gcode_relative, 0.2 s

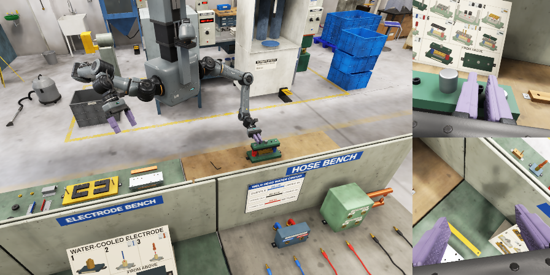R 301 -520 1444, 59 -1 -81, 34 -90 26, 94. L 507 298 990, 87 -49 -11, -49 -87 0, 15. Base. Camera 1206 -856 2072, -58 53 -62, 69 72 -3

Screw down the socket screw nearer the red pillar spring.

T2 G91 G1 X0.7 Y0.6 Z2.7 A1.9 B2.8 C0.0 S23.8
